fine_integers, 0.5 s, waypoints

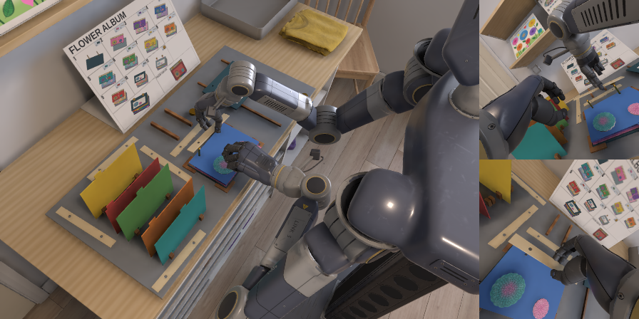R 541 -21 98, -17 1 -99, 99 0 -17, 18, tips 15 28 125, 24 60 126, 6 61 125, -10 42 57, -22 41 52. L 401 85 170, 67 -1 -74, -74 0 -67, 17, tips 15 -31 124, 24 -63 125, 6 -62 125, -10 -40 66, -22 -39 59. Base. Camera 161 547 941, 24 -51 -83, -85 -53 7
54133,-2069,9792,-21337,-21233,1767,1767,1452,2784,12526,2391,6021,12557,637,6080,12535,-1021,4232,5718,-2159,4139,5227,40138,8456,17019,-17948,18005,-6929,1668,1506,-3078,12401,2372,-6251,12533,589,-6242,12492,-999,-4032,6605,-2173,-3889,5948,0,0,0

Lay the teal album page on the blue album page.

54117,-2046,9770,-21334,-21239,1745,279,1624,3894,12292,2289,5519,12406,589,5703,12408,-1049,4172,5770,-2089,4051,5307,41284,18179,19850,-20244,20347,-3615,1671,1496,-3011,12398,2372,-6256,12508,586,-6198,12486,-1006,-4033,6527,-2130,-3939,5917,1,4,2
